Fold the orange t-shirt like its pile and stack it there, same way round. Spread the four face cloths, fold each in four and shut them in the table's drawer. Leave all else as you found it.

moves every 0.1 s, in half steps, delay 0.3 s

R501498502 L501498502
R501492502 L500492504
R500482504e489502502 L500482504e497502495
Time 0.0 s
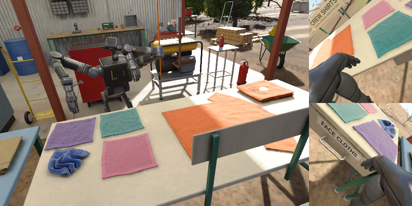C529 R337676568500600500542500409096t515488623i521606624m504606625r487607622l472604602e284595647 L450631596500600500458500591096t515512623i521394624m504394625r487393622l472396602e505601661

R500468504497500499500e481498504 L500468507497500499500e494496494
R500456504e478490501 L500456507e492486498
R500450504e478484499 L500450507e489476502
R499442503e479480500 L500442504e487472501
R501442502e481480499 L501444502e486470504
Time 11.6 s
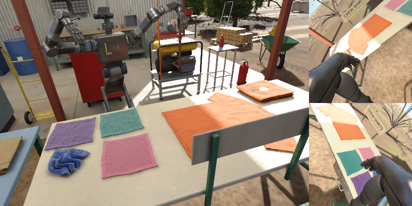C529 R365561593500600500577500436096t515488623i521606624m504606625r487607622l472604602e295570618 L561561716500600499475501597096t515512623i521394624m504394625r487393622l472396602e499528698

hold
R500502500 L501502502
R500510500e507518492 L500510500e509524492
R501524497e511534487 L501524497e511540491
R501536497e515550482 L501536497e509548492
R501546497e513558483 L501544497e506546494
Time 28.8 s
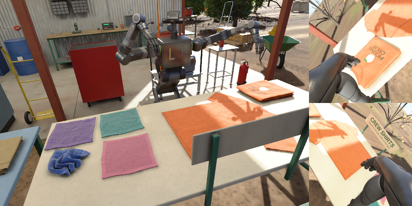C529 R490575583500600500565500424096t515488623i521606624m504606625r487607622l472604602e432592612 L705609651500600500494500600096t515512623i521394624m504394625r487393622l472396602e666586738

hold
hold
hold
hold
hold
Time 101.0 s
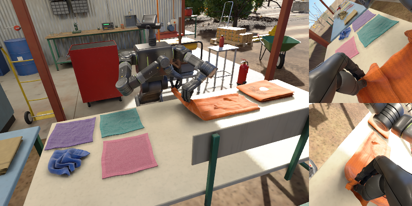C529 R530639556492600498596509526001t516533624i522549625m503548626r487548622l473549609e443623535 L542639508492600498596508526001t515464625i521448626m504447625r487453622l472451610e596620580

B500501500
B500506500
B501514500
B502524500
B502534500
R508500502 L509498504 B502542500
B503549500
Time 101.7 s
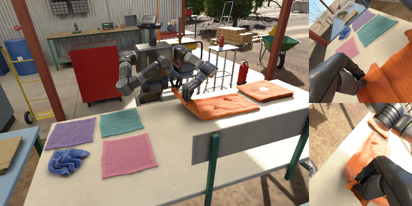C529 R531639556492600498596508526001t516533624i522549625m503548626r487548622l473549609e445623535 L544639509492600498596508526001t515464625i521448626m504447625r487453622l472451610e598620580

B504555500
B504560500
B504563500
B504566500
B504566500
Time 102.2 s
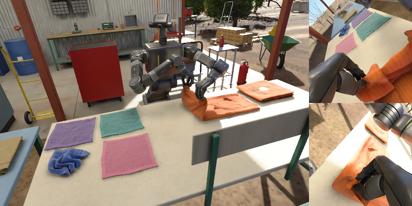C529 R557639562492600498596509526001t516533624i522549625m503548626r487548622l473549609e474623541 L570639514492600498596508526001t515464625i521448626m504447625r487453622l472451610e627620586

B504566500
B504564500
B504562500
B503556500
B503552500
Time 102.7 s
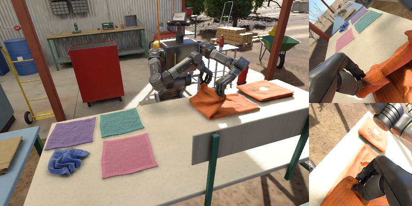C529 R588639568492600498596509526001t516533624i522549625m503548626r487548622l473549609e501623547 L601639521492600498596508526001t515464625i521448626m504447625r487453622l472451610e654620592

B503544500
B502537500
B502528500
B501519500
B501510500
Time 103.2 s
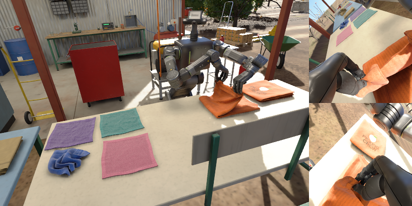C529 R617639574491600498596509526001t516533624i522549625m503548626r487548622l473549609e530623553 L630639527492600498596509526001t515464625i521448626m504447625r487453622l472451610e682620598

hold
hold
hold
hold
hold
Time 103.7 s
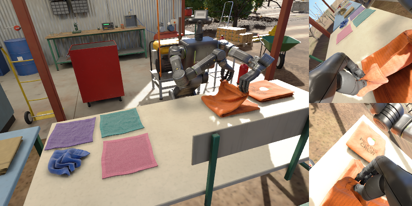C529 R625639576491600498596509526001t516533624i522549625m503548626r487548622l473549609e538623555 L638639529492600498596508526001t515464625i521448626m504447625r487453622l472451610e691620600

hold
hold
hold
hold
hold
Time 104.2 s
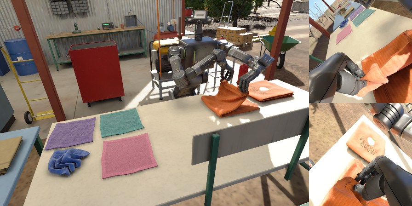C529 R625639576492600498596509526001t516533624i522549625m503548626r487548622l473549609e539623555 L638639529492600498596508526001t515464625i521448626m504447625r487453622l472451610e691620600

hold
R511514503499500505500 L511512503499500505500
R524530505497500511500 L524528505497500511500
R532540507495500515500 L534540506497500515500
R535538508495500515500 L535540505496500516500
R532538507496500514500 L533538504495500515500
R529538506496500514500 L530538504496500514500
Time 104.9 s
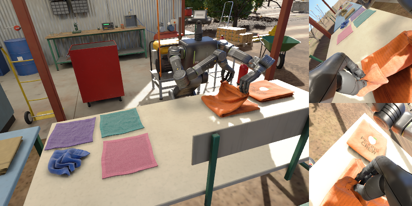C529 R627642576488599497596512526001t516533624i522549625m503548626r487548622l473549609e542623555 L640642529489599497596512526001t515464625i521448626m504447625r487453622l472451610e693622602

R526540506496500514500 L525538504496500514500
R524540505496500514500 L524540505496500514500
R522540506496500514500 L524542505495500512500
R522542506495500512500 L522542506496500514500
R523542503495500512500 L521542504498500513500
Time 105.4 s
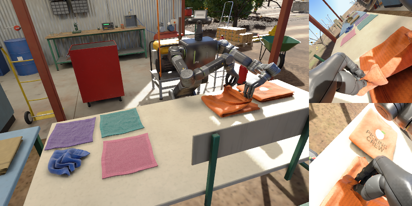C529 R635653577475596493593526525001t516533624i522549625m504548626r487548622l473549609e555623557 L648653530474596493593526525001t515463624i521448626m504447625r487453622l472451610e696632610

R521540504497500511500 L521540504497500511500
R518532503497500511500e530496508 L515534503496500509500
R512526505498500508500e523488503 L512526505498500508500
R508520502497500506500e520484502 L509522504498500508500
R506518503499500505500e516488504 L508518502499500505500
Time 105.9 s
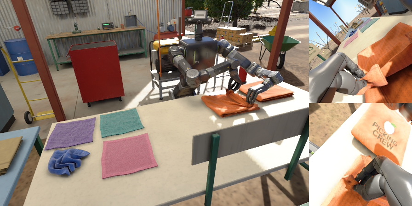C529 R641664578464593491590537524001t516533624i522549625m504548626r487548622l473549609e563624560 L654664530464593491590537524001t515463624i521448626m504447625r487453622l472451610e695638613

R505512501498500504500e511492503 L504512502
L501504502499500503500
hold
hold
hold
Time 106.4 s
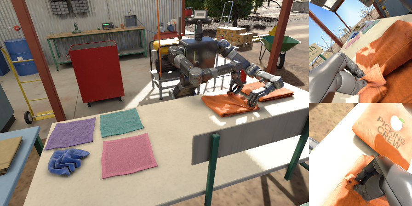C529 R643669578459590489587543524001t515533624i522549625m504548626r487547622l473549609e567622561 L656669531460591489588542523001t515463624i521448626m504446625r487452622l472451610e695640614

hold
L497496502
L496496500
hold
hold
hold
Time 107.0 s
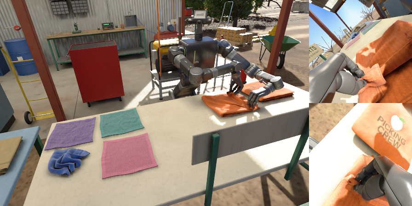C529 R643669578459591489587542523001t515533624i522549625m504548626r487547622l473549609e567622561 L656669531459590489587543523001t515463624i521448626m504446625r487452622l472451610e694640614

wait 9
R504500502e505494501 L497500502
R510502506e512488500 L497502502
R516502507e517484502 L497504502
R515504505e515486503
R508500502e510488501
L497500502
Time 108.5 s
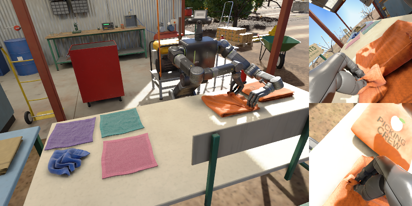C529 R645669579459590489587543524001t515533624i522549625m504548626r487547622l473549609e569620561 L656669531459590489587543523001t515463624i521448626m504446625r487452622l472451610e694641614

hold
hold
hold
R499498503501500497500t505540480i497479489m502490494r500502500l499502501 L499496503501500497500t506461478i498524488m501510494r500498500l499498500
R501496502t502520492i499499498m500505498r500508500l497512502 Lt503482492i499506497m500497498r500492500l498490501
R501496502501500497500t500495500i500518501m501522502r498526502l498524501 L499494503500500496500t501508499i500485500m500484500r499477500l498478501
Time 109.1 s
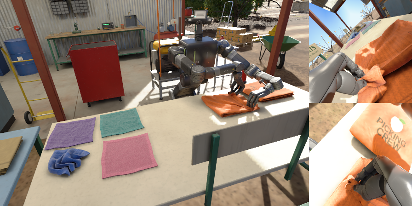C529 R647670579459591489587543524001t515533624i522549625m504548626r487547622l473549609e570618561 L655670531459590489587543523001t515463624i521448626m504446625r487452622l472451610e694641614

R499496503501500497500t500485500i500522500m501521500r500522501l501525500e498488497 Lt500519500i500479500r499474501l501475500
R499496503501500497500t500480501i499521499m502517499r501518499e497482495 L501494502501500497500t500524501i500479499m500482500r501481499l502482499
R498496501501500495500t500486501i499514499m501511499r501508498l502508499e492482493 L499496503501500495500t500516501i500487498m500490500
R498496501504500484500t500495500i500505499e476500491 L499496503504500484500t500505500i500496499m500495500l501496499
R500498500506500474500t499500500i500501500 L499498503507500475500
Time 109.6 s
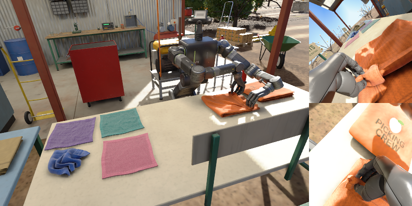C529 R647670580461591489588541524019t515531624i521563626m503565626r486568624l471570610e569618561 L656669531461591489588541524018t515468623i521436626m504434625r486433623l470432611e695640615

R499498498508500470500t500501500i500499500m500501500 L499496503508500470500
R498500501510500469500 L500498504507500468500i500501500
R500500500509500467500 L500498504507500468500
R500500500509502467500 L501500506509500467500
R500500500507500468500 L500498504509500467500e503472482
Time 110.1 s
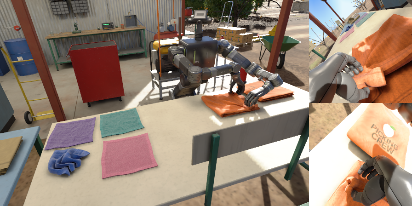C529 R648669579477597494594524525043t515518624i521576625m504576625r487576622l473578609e560621558 L657670531477597494594524525043t515482624i521424625m504424625r488425621l472422609e696636613

R498500501508500470500 L500498504508500470500
R498500501504500479500 L499498503505500481500
L499498503
L499498503499500498500
hold
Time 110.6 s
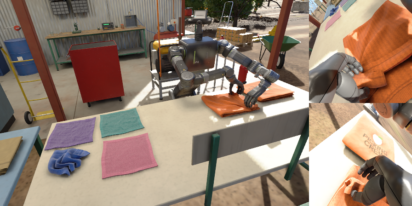C529 R649670580501600500597499526043t515518624i521575625m504576625r487576622l473578609e550628558 L659670532501600501597499526042t515482624i521425625m504424625r488425621l472422609e697631610

L498498501
hold
R495498499501500495500 L492498502501500495500
R489498497504500486500 L484498505504500486500
R486500496507500480500 L479496508506500478500
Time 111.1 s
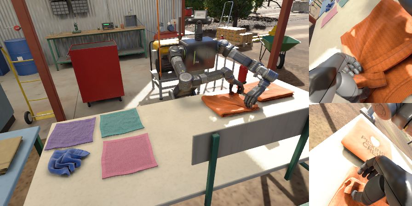C529 R650670580505600501596495526043t515518624i521575625m504576625r487576622l473578609e548630558 L659670533505600501596495526042t515482624i521425625m504424625r488425621l472422609e697630609

R485500497506500478500 L476496507505500476500
R491504496504500484500 L484502509504500484500
R499510498 L496510509
R510510501501500497500 L510510510
R518504503501500497500 L519506510500500500500
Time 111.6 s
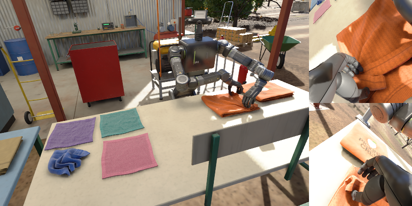C529 R648670579518598505595481525043t515518624i521575625m504576625r487576622l473578609e540635560 L656670534519598505595481525042t515482624i521425625m504425625r488425621l472422609e695628606

R522500506 L524500509501500497500
R522500506501500497500t500501500 L526500508
R520500507 L526500508
R519498505501500497500 L527500510
R519498505 L525500511
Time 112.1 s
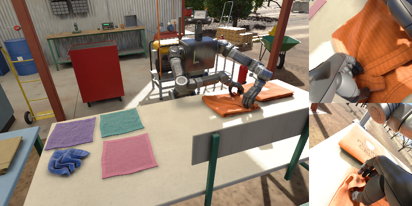C529 R651672579521598506594478525043t515518624i521575625m504576625r487576622l473578609e542636561 L659672536520598505594479525042t515482624i521425625m504425625r488424621l472422609e696629608

R522498506500500496500 L524500509501500497500m500501500
R523498508e518498503 L524500509r500499501
R522500506t499501500e517498502 L524500509
R519498505501500497500e518498503 L524500509
R519500505 L525502511501500497500i501500500m499500500
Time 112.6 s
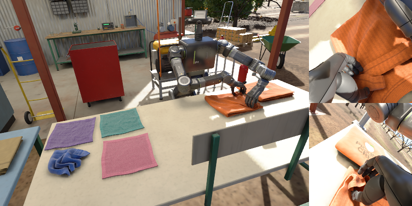C529 R657672580523597506594477525042t515518624i521575625m504576625r487576622l473578609e546637562 L665672538521598505594478525042t515482624i521425625m504425625r488425621l472422609e699628611

R521498504500500496500 L527500510i501500501r499500500
R522500506500500496500 L527502510
R520498507 L526502508
R520498507501500497500 L526502508501500497500i500501500
R517492506t500500501 L521494509
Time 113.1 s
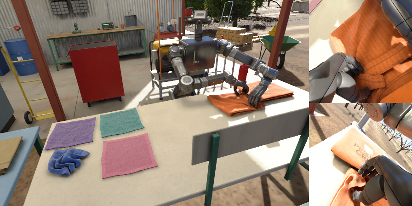C529 R663672581525597506593474525042t515519624i521575625m504576625r487576622l473578609e552637563 L672672540522597505594477525042t515482624i521424626m503425625r487424622l472422609e702628614

R514482504 L518484508m501500501
R511474503t501500500 L516474507502500499500i500501499r501500500
R509470504t501500500 L515470505m501500500
R489464504498500504500 L504462502500500504500
R464454502497500511500 L492452498497500511500i500499500
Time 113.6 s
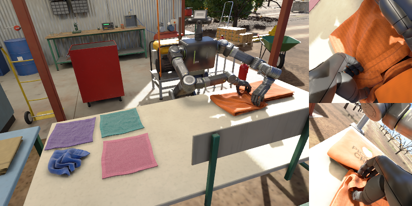C529 R667670583526596507593473525042t514519625i521575625m504575625r487576622l473578609e556636564 L677670541523597506594476525042t515482624i521425626m504425626r487424622l472422609e704626616

R443448498497500518500 L483446494495500515500
R439446498496500521500 L479446491496500516500
R437446499495500519500 L477446492496500516500
R440446500495500519500 L480448493496500516500e500484493
R440448500495500519500 L481448495496500516500
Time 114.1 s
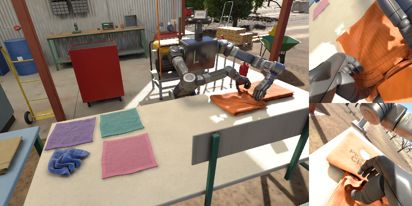C529 R663662583520598505594479525042t515518625i521575625m504576625r487576622l473578609e554631560 L678661541517598504595482526042t515482624i521425625m504425625r488424622l472422609e705624616

R443448501496500521500 L481448495497500518500
R456462500496500516500 L484460496496500514500
R478480501
hold
R498498501
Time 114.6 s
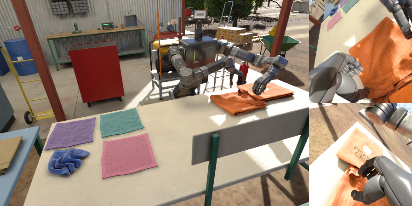C529 R646648582502600500597498526042t515518625i521575625m504576625r487576622l473578609e549617554 L672648539501600500597499526042t515482624i521425625m504425625r488424622l472422609e705621614

hold
R490502499 L487502498
R463516489e461508497 L454516488
R438532480502500499500e432518498 L419530475
R422538473 L398538467
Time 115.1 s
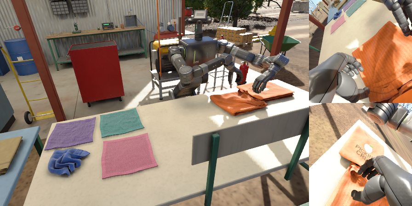C529 R645647582500600500597500526042t515518625i521575625m504576625r487576622l473578609e549616554 L671647538500600500597500526042t515482624i521425625m504425625r488424622l472422609e705621614

R422538473 L397536465500500500500
R425538474499500498500 L400538467499500503500
R428540475 L403538468
R426538476 L404540470
R426538476 L401538469e439510462
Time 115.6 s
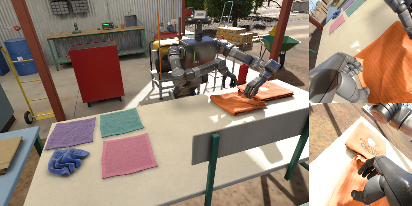C529 R629655576501600500597499526042t515518625i521575625m504576625r487576622l473578609e529621555 L651655531500600500597500526042t515482624i521425625m504425625r488424622l472422609e694626605

R425538474502500499500 L400538467e435508464
R434536478 L411534470498500501500e437506467
R460528486 L447528484
R487522498 L482520497
R502518503 L504518502
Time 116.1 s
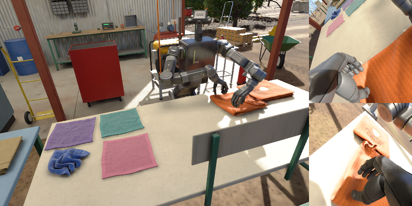C529 R613664570501600500597498526042t515518625i521575625m504576625r487576622l473578609e513625559 L630664523499600500597501526042t515482624i521425625m504425625r488424622l472422609e682628597

R505518504 L504516502
R501518502 L501516502
R500518500 L499518503
R500518500 L499518503
R501516502 L499516503
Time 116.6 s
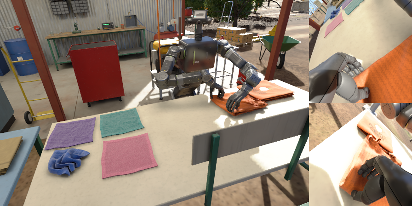C529 R608671568502600501597498526042t515518625i521575625m504576625r487576622l473578609e507628562 L623670521498600500597502526042t515482624i521425625m504425625r488424622l472422609e676631595

L501508502
Lt500499501
Rt500500499
hold
Ri501500501
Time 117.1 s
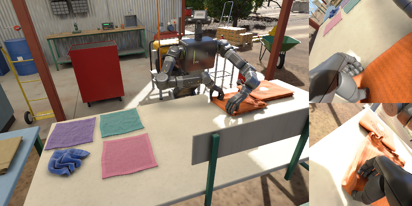C529 R608674568502600501597498526042t515518625i521575625m504575625r487576622l473578609e507629563 L623674521498600499597502526042t515482624i521425625m504425625r488424622l472422609e676632596

R496500500m500500501 L496500500t501500500
R480500498 L480500498
R464500493 L465500492
R455500489 L456500491
R453500490 L453500490t501498499
R453500490 L453500490t501497499
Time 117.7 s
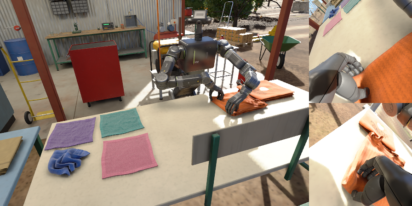C529 R607674568502600501597498526042t515519624i521576626m504576626r487576622l473578609e506629563 L622674521499600500597501526043t515483625i521425625m504425625r488424622l472422609e675632595

R453500490i500499499m500498499e459482517 L456500491
R455500489 L456500491
R455500489 L456500491
R455500489m500499500 L456500491t500498500
R456500491 L456500491
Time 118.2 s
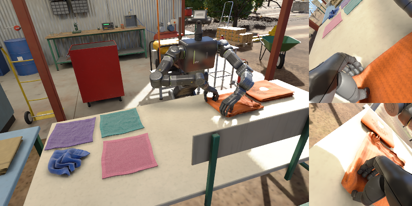C529 R595674564502600501597498526042t515518624i521575625m504575625r487576622l473578609e494625568 L610674518499600500597501526042t515482624i521425625m504425625r488424622l472422609e665630591

R456500491i499499500 L456500491e466480485
R456500491 L455500489t500497501e468474484
R456500488 L457498490e466472485
R456500488 L456500491e460474486
R456500488 L456500491t500497500e458474487
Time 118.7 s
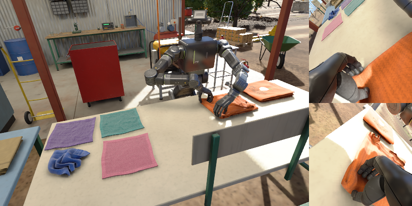C529 R585674562502600501597498526042t515518624i521575625m504575625r487576622l473578609e487623572 L600674515499600500597501526042t515482624i521425625m504425625r488424622l472422609e657628588

R461498492 L461498492e459476489
R476488495 L476488495e479480491
R490478499i501499501 L493478500t500497499e497482495
R501472502m500500501 L503474501t500498499e509484495
R504470502m500501500 L504470502t500500499e509480495
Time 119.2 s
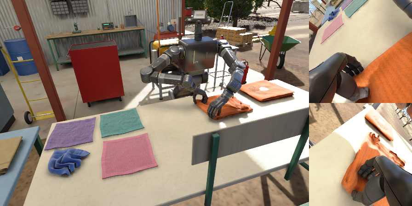C529 R574674559502600501597498526042t515518624i520575625m504575625r487576622l473578609e480620578 L589674512499600500597501526041t515482625i521425625m504425625r488424622l472422609e648621584

R502472503i500501500 L502470503t500502500e507480496
R510470506 L510468506e517482497
R538468513 L542468513t500502500e552488502
R569464520 L575464522t500501500
R586462524498500501500 L597462527
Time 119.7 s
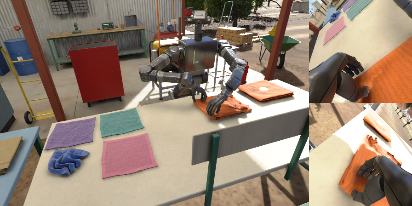C529 R573668559502600501597498526041t515518624i521574626m504575625r487576622l473578609e478618578 L588668512498600500597502526040t515480624i521425625m504425625r488424622l472422609e649617583

R587462526 L597462527502500499500
R583464528 L592462528
R580462527500500500500e576494452 L589460527
R582462526e579488452 L592462528
R584462525499500503500 L594462527e571480531
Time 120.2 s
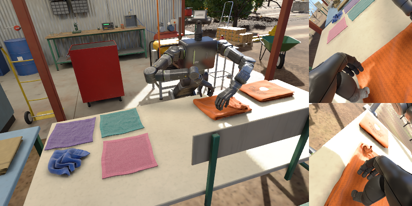C529 R588660563501600500597499526042t515518624i521575626m504575625r487576622l473578609e489619569 L605660516499600499597501526041t515481624i521425625m504425625r488424622l472422609e668615586

R584464525 L594464527
R573468523 L583468524501500497500
R544478516 L551478517
hold
hold
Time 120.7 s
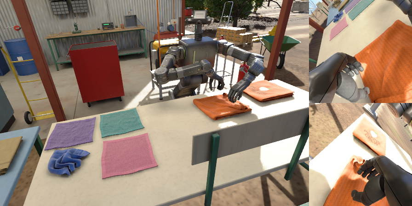C529 R610651570500600500597500526042t515518624i521575626m504575625r487576622l473578609e513616556 L629651523499600500597501526041t515481624i521425625m504425625r488424622l472422609e689610596

L496498500
Lt500502500i500499500m500498500r500499500l500499500
R489506488 L500504504501500497500t500507500i500493500m500493500r500493500l500493500
R471516473 L499512510502500492500t500508500i500492500m500492500
R455522459 L498516513503500489500
